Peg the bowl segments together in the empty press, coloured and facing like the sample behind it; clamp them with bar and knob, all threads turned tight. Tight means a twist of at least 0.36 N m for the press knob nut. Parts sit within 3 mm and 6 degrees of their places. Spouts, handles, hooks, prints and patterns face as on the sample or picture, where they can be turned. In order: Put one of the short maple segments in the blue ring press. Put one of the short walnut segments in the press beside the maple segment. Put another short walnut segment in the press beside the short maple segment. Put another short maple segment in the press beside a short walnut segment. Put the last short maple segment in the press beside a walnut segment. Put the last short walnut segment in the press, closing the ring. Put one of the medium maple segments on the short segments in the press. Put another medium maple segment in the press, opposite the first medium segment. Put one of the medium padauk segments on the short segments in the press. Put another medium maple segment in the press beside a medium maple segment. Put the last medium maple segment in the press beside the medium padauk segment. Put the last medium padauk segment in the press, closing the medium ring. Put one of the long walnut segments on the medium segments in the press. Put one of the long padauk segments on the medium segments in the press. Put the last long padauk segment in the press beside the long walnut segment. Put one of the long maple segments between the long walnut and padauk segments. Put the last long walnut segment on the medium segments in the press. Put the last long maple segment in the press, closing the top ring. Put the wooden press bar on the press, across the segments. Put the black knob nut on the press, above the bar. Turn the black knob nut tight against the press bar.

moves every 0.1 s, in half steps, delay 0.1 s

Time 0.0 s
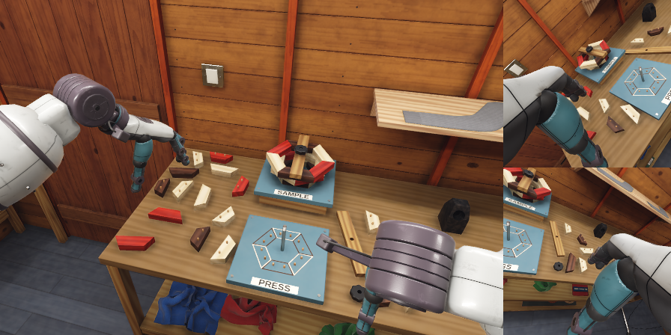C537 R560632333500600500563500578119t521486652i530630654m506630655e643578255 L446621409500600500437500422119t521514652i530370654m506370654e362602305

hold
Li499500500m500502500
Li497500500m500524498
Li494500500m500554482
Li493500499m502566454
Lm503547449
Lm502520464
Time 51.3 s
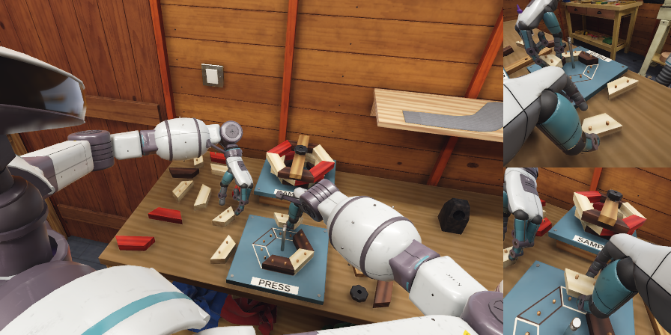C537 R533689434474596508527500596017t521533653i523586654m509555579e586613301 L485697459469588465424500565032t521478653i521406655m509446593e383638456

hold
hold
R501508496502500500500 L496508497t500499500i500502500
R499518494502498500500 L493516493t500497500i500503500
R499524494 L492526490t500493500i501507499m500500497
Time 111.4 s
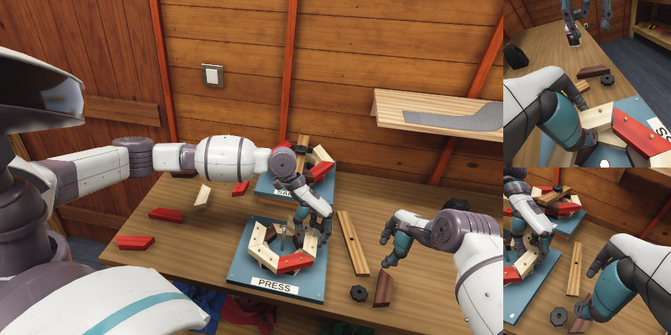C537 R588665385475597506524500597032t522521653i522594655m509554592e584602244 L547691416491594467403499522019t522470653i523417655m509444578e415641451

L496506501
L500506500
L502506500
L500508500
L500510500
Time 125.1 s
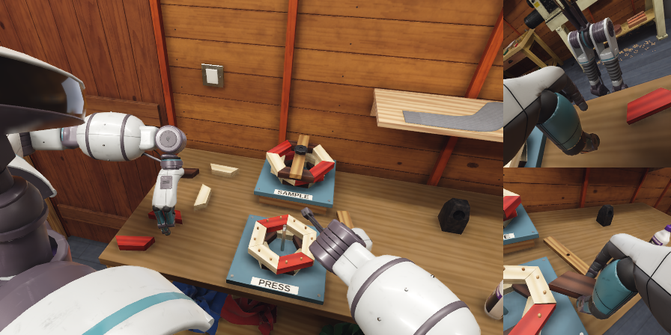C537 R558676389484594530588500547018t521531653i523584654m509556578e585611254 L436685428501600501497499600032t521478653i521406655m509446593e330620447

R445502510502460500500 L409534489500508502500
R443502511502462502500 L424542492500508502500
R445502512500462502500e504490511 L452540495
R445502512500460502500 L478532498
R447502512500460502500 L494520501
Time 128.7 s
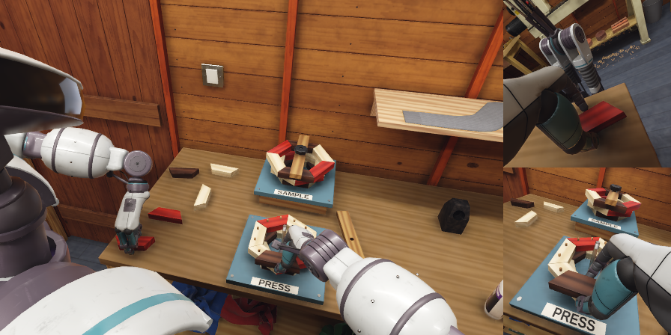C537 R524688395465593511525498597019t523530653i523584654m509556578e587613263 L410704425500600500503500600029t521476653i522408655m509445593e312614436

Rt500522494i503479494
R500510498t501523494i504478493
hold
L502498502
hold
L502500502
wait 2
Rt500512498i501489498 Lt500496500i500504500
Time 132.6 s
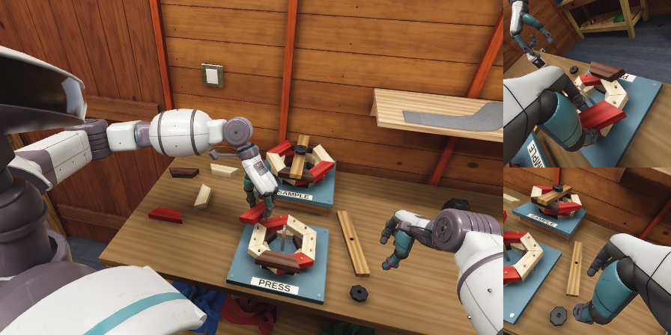C537 R588665385475597506524500597039t522517653i521599654m508554593e584598244 L510678436499600500427499568018t521469653i523416654m509444579e382630458

hold
hold
Lt504476493
hold
hold
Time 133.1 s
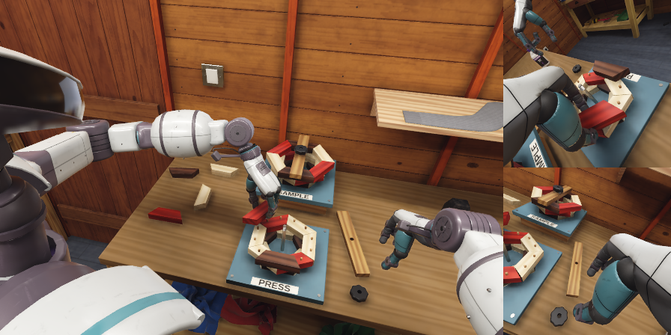C537 R588665385475597506524500597039t522517653i521599654m508554593e584598244 L511678436500600500426500567018t522469653i523416654m509444579e383631458

L500502500
hold
hold
L500500498
hold
hold
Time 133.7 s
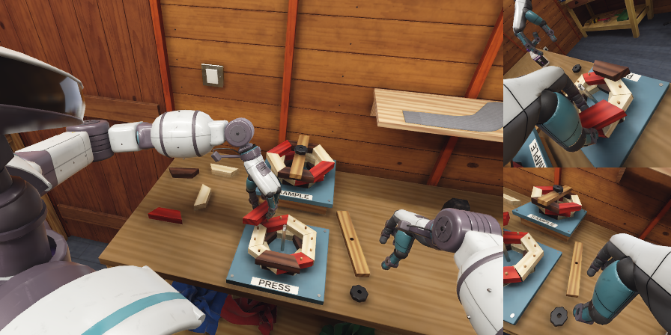C537 R588665385475597506524500597039t522517653i521599654m508554593e584598244 L511678436500600500426500567018t522469653i523416654m509444579e383631458

L502506500500502500500
L502512498500504500500
L502518498
L502518500500502500500
L502518500
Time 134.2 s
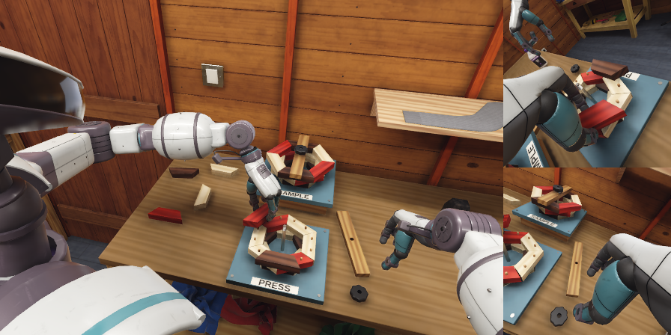C537 R588665385475597506524500597039t522517653i521599654m508554593e584598244 L512681436500600500427500568018t522469653i523416654m509444579e384632458

L500516500
L500512500
L500506500
L500504500
L500506500
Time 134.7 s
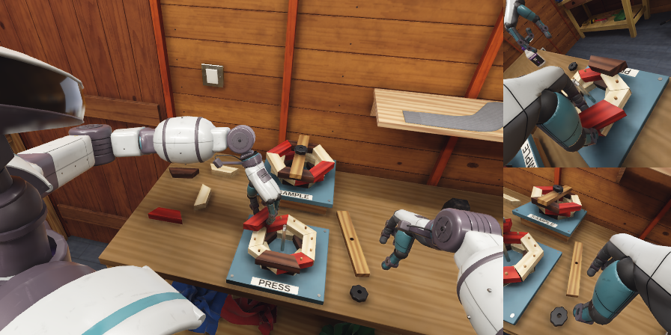C537 R588665385475597506524500597039t522517653i521599654m508554593e584598244 L512684436500600500427500569018t522469653i523416654m509444579e384634457

L500508500
L500508500
L500510500
L500512500
L500512500
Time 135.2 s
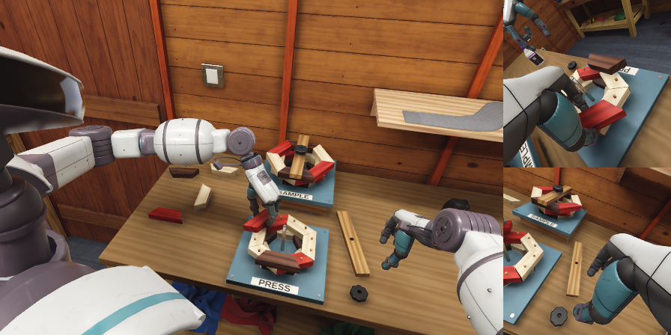C537 R588665385475597506524500597039t522517653i521599654m508554593e584598244 L512686436500600500427500569018t522469653i523416654m509444579e384635457

L500510500
hold
hold
hold
hold
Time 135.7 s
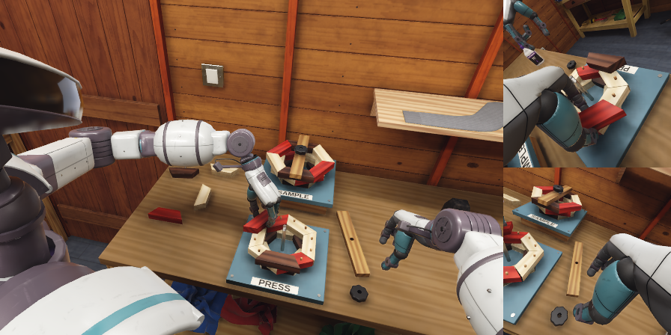C537 R588665385475597506524500597039t522517653i521599654m508554593e584598244 L512688436500600500427500569018t522469653i523416654m509444579e384636456

Lt502482496i502517496
Lt501494499i501506499
L500504500t500501500i500499500
hold
L500500500
L500494500t500501500i500499500e497490504
L500480500t500502500i500497500
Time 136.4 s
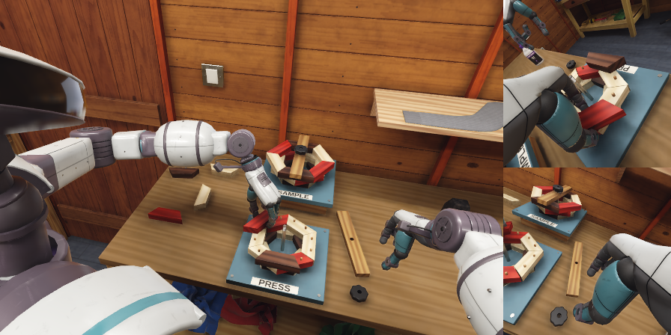C537 R588665385475597506524500597039t522517653i521599654m508554593e584598244 L512688436500600500427500569022t522471653i523414654m509444579e384636456

L496466501500502500500t500507500i499493500m500501504
L472454507500510500500i499493500m500500507
L444448514500520500500i499496500m500500507
L419458521500530500500t499502500m500500507
L401476526500536500500m499501506
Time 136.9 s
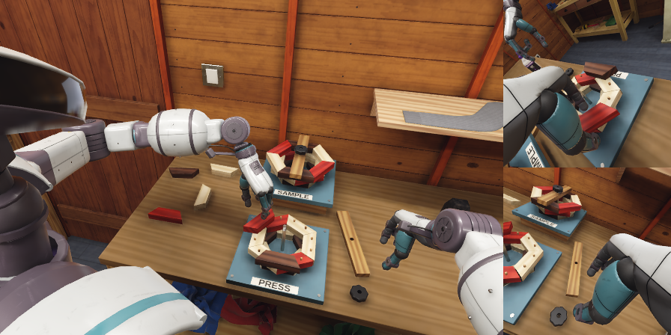C537 R588665385475597506524500597039t522517653i521599654m508554593e584598244 L504677438500600500435500576032t522478653i522406655m509444586e380631458

L395492529498540502500m499501505e439480499
L397496527500540502500
L397496527500540502500m500500502
L397500527499540504500
L397502527499540504500
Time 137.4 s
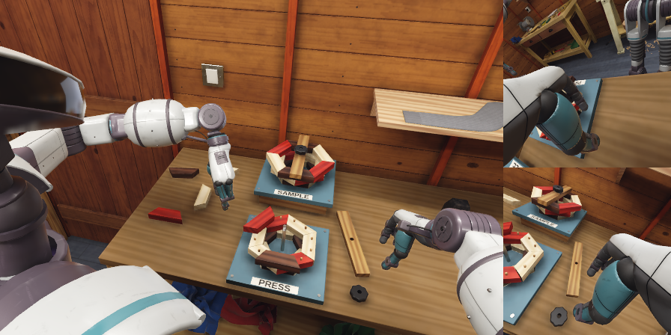C537 R588665385475597506524500597039t522517653i521599654m508554593e584598244 L476674445502600500466500594032t521478653i522406655m508446592e363626457

L395506527499540504500e449480490
L395512527499540504500e447480490
L397520527502538502500e449484488
L399536526500538502500
L406548525500536502500
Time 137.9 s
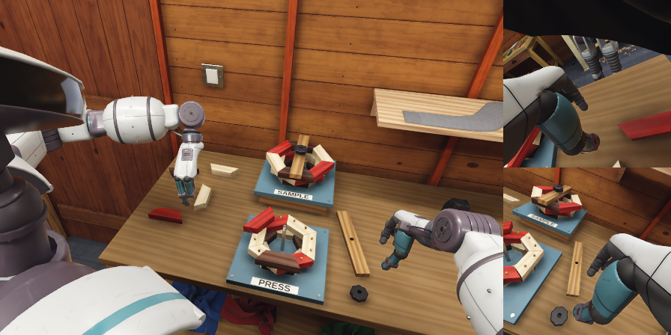C537 R588665385475597506524500597039t522517653i521599654m508554593e584598244 L449677453501600500502500600032t521478653i522406655m508446593e348622454

L425568520501528504500
L447580512501520504500
L472568507500512502500
L489546504
L498522500
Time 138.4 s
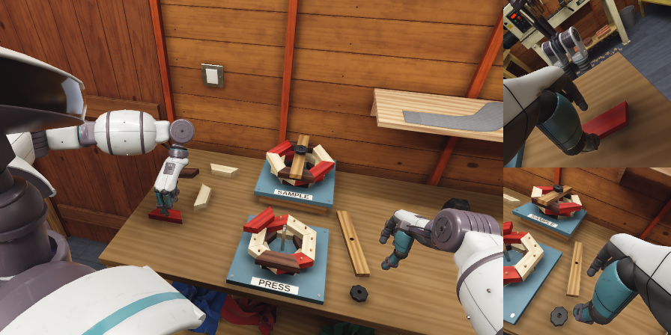C537 R588665385475597506524500597039t522517653i521599654m508554593e584599244 L434694457501600499522501598032t521478653i522406655m508446593e340624450

hold
L500500500
hold
L500502500t500498500i500501500
L496510501t500496500i500503500
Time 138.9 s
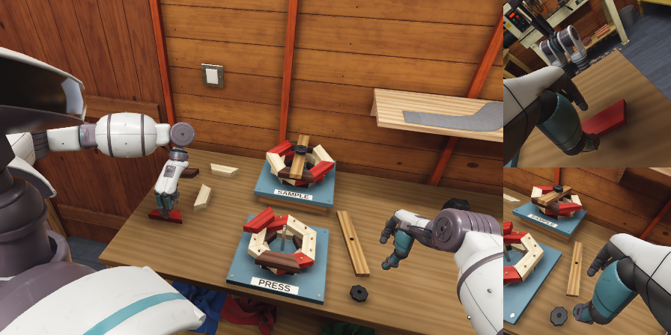C537 R588665385475597506524500597039t522517653i521599654m508554593e584598244 L434696456500600500522500598032t521478653i522406655m508446593e340625450

L491518502502502500500t500499500i500501500
L489524502t500497500i500503500e496498497
L489528502500500500500t500501500i499500500e496500497
L489526502e496502497
L490524500t500501500i500499500
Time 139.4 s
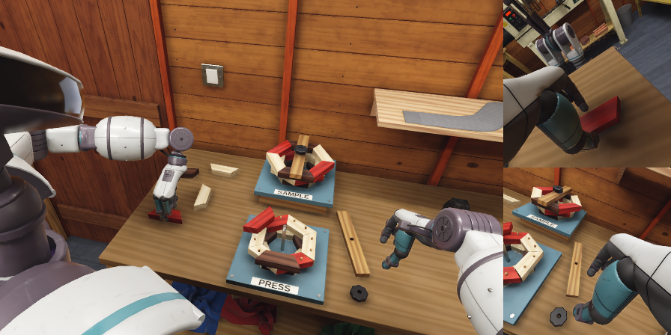C537 R588665385475597506524500597039t522517653i521599654m508554593e584598244 L431702457500600500522500597028t521476653i522408655m508446593e340625450

L496512501
hold
hold
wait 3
Lt500497500i500503500
L500502500t500495500i500505500
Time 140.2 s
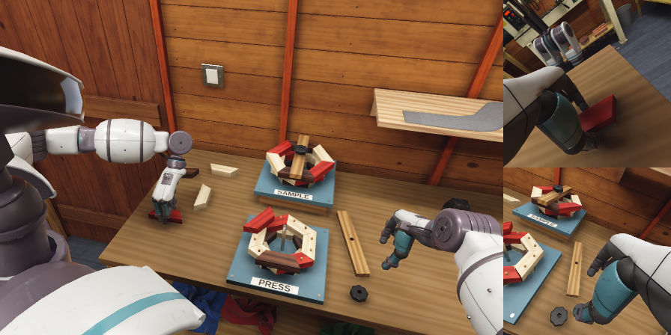C537 R588665385475597506524500597039t522517653i521599654m508554593e584598244 L430704457500600500522500597029t521476653i522408655m508446593e339626449

hold
Lt500496500i500505500
Lt500497500i500505500
Lt500497500
hold
L500498500t501488497i502512497m500500497
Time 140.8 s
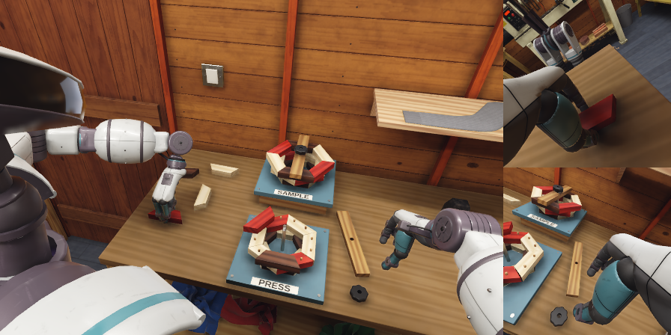C537 R588665385475597506524500597039t522517653i521599654m508554593e584598244 L430704457500600500522500597021t521471653i522414655m508446593e339626449

L500484500t501479495i503521494m500501496
L502466500t502476494i504523493m500500496
L504440499500498500500t502476494i504524493m500500496
L507420495m500500496
L520406492500494500500m500500496
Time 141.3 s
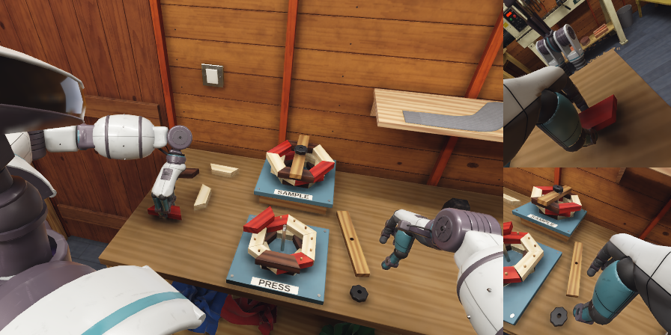C537 R588665385475597506524500597039t522517653i521599654m508554593e584598244 L431697457500600500522500598018t521469653i523416654m508446588e338624449

L533406486500490500500m500500496
L551414477500488500500e525480517
L565426470498484502500t503476493m500500496
L580442464498480502500
L589460462498476500500
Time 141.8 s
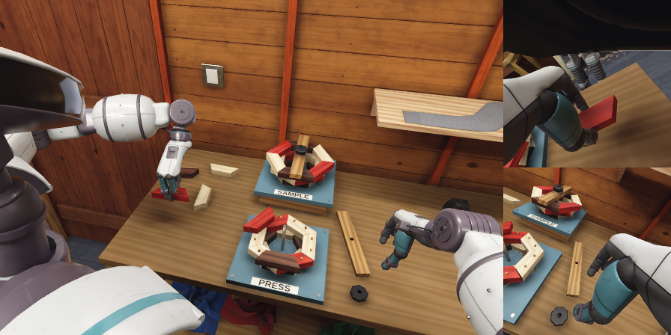C537 R588665385475597506524500597039t522517653i521599654m508554593e584598244 L442673452500600501512499599018t521469653i523416654m508446582e343619453

L593476459500476498500m500499498
L596488457500474498500e560510516
L596496455498474498500e562510514
L598500456498474498500e563514512
L598504456500474498500e565518510
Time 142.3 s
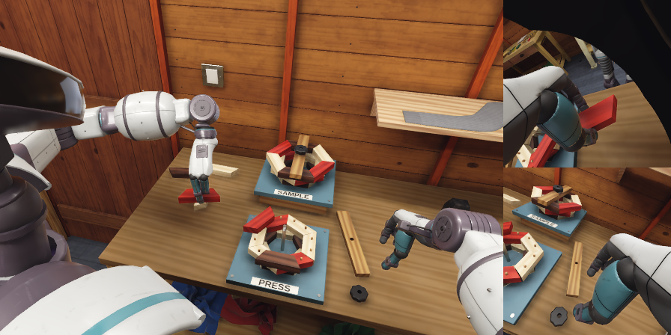C537 R588665385475597506524500597039t522517653i521599654m508554593e584598244 L467666440499600501489499599018t521469653i523416654m508445579e360622457

L598502456500474498500e566516509
L598500456500474498500e566514505
L598500456501474496500e569514503
L598502456501474496500e569514501
L596504455498474498500e571512499
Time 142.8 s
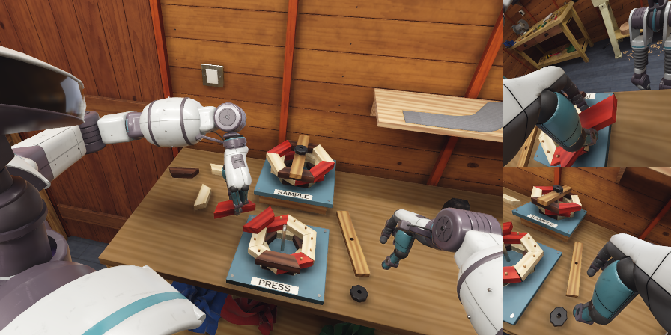C537 R588664385475597506524500597039t522517653i521599654m508554593e584598244 L493666428499600501466499594018t521469653i523416654m508445579e379625459

L598500458500474498500e572508497
L598502458501474496500e574508496
L598506456501476496500e575508492
L598508458500476498500e575508490
L598510458501474496500t504476494e576508486
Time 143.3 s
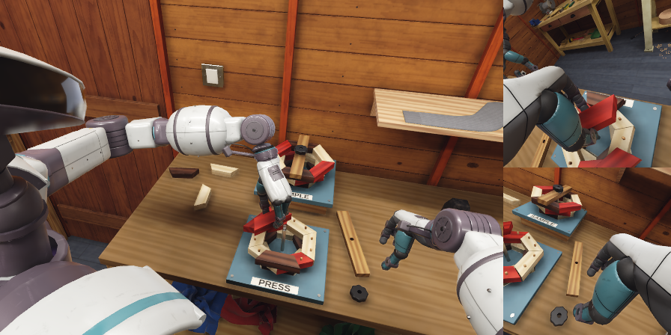C537 R588665385475597506524500597039t522517653i521599654m508554593e584598244 L520667416499600500444499583018t521469653i523416654m508445579e400628458

L594524457500474498500e572512483
L585534461500478498500
L571542471501482496500
L542546482501488496500
L518538493
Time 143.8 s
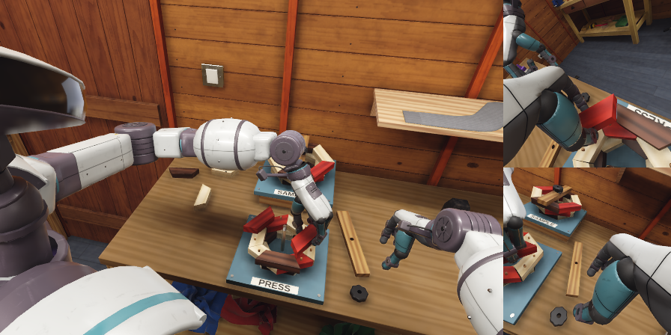C537 R588665385475597506524500597039t522517653i521599654m508554593e584598244 L543674405499600500428499570018t522469653i523416654m508445579e420631453

L504522501502498498500
L500510500
hold
hold
L502506502500502500500
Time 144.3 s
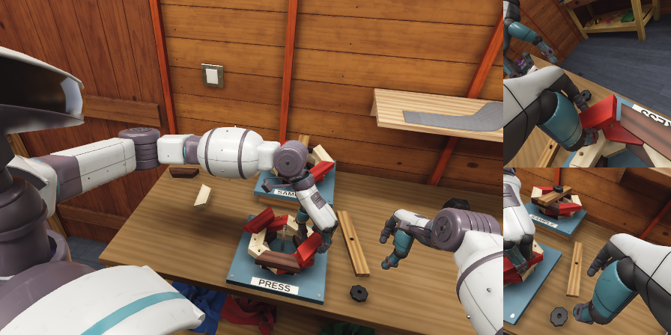C537 R588665385475597506524500597039t522517653i521599654m508554593e584598244 L546679404499600501426499568018t522469653i523416654m508445579e421634452

L501508504498504500500
L499514504498504502500
L498518502500504502500
L498520500
L498518500
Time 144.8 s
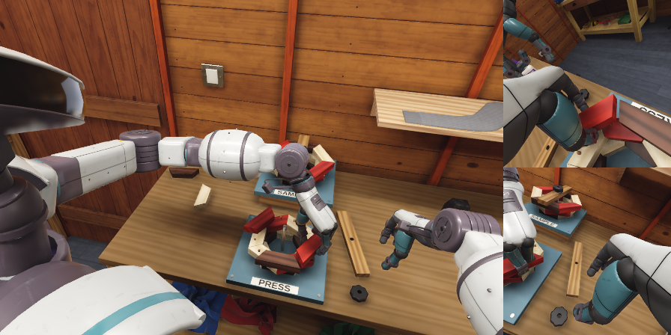C537 R588665385475597506524500597039t522517653i521599654m508554593e584598244 L546682404499600500428499570018t522469653i523416654m508445579e421635451

L496512499
L496506499
L498504500
L500506500
L500508500
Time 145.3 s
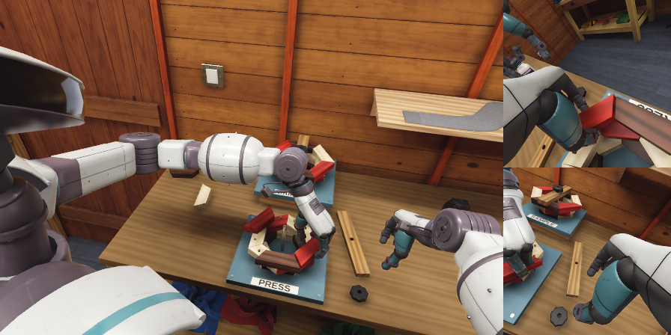C537 R588665385475597506524500597039t522517653i521599654m508554593e584598244 L545685404499600500429499570018t522469653i523416654m508445579e421637451

L502508500
L500510500
L500512500
L500512500
L500510500
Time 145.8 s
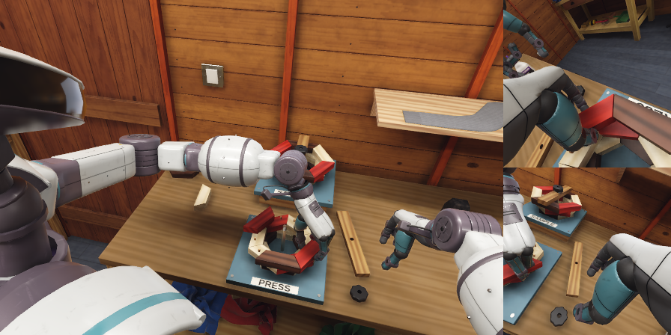C537 R588665385475597506524500597039t522517653i521599654m508554593e584598244 L545687404498600500429499570018t522469653i523416654m508445579e421638450

L500512500e498498502
hold
hold
L500510502t502482496i502518496
L500508502t501494499i501506499
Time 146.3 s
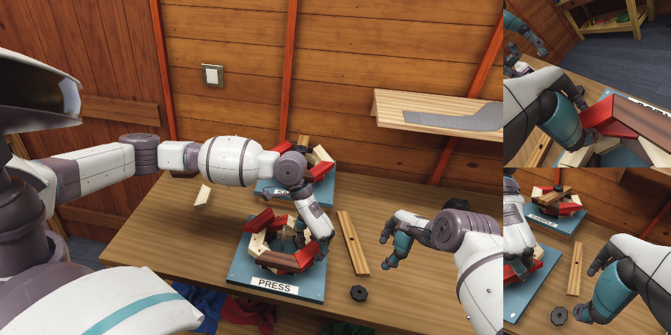C537 R588665385475597506524500597039t522517653i521599654m508554593e584598244 L545688404499600500428499570018t522469653i523416654m508445579e421637450

L500506500t500501500i501500500
L502504500i500499500
L502500502
L500492502t500501500i499499500
L500480500t500502500i500498500
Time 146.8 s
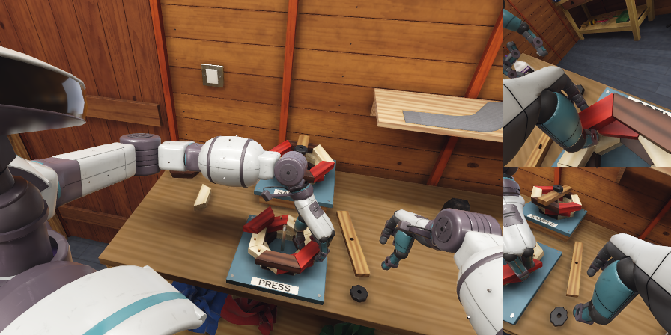C537 R588665385475597506524500597039t522517653i521599654m508554593e584598244 L545688404498600500429499570022t522471653i523414655m508445579e421637451

L498464500t499507500i499493500m500501504
L490440508500498500500i499493500m500501508
L480424521498496502500m500502509
L457434543495490503500m500500508
L435458563493486505500m500499506e430474525
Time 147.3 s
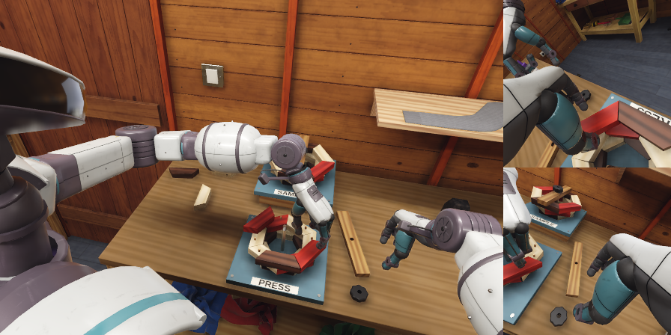C537 R588665385475597506524500597039t522517653i521599654m508554593e584598244 L542673407498600500427499568031t521478653i522406655m508447587e419632453

L421482574493484507500m500499504e414482524
L420492578493484507500e409490517
L420500578493484507500e408496511
L420500578493484507500e409492507
L420502576491484506500e412492503
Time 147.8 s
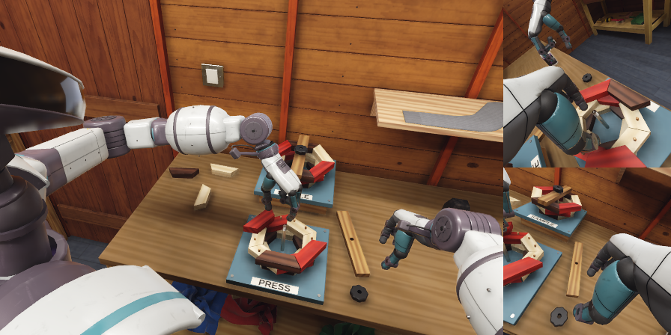C537 R588665385475597506524500597039t522517653i521599654m508554593e584598244 L521669428494600493417499556032t521478653i522406655m508446592e396628459

L420502576491484504500e414492502
L420502578493482505500e417490498
L420502578493482505500e420490495
L420500578491484504500e424488492
L418504576491484506500e429488490
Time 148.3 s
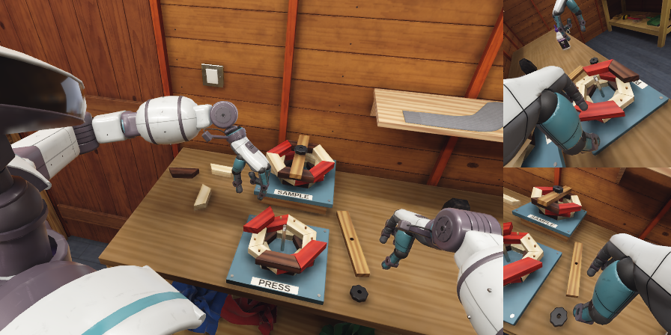C537 R588664385475597506524500597039t522517653i521599654m508554593e584598244 L499669449492598484409500542032t521478653i522406655m508446592e372625459

L420500578491484504500e433486489
L420500578491484504500e435486488
L418504578491484504500e439488486
L420504578491484502500e444488485
L422506579493484503500
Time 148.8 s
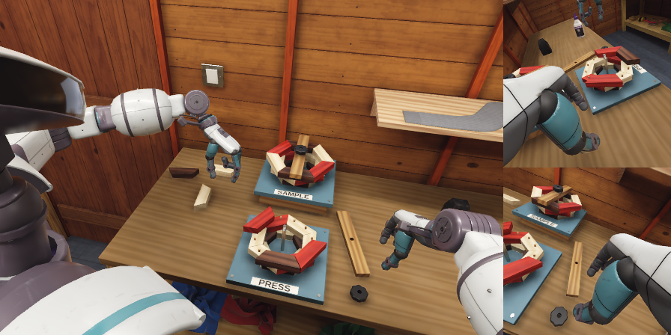C537 R588665385475597506524500597039t522517653i521599654m508554593e584598244 L477670469492596474404500528032t521478653i522406655m508446592e354622456

L423520573493484503500
L436552559493486503500
L453580546496490501500
L474596530498494502500e497526493
L487594516e507526495
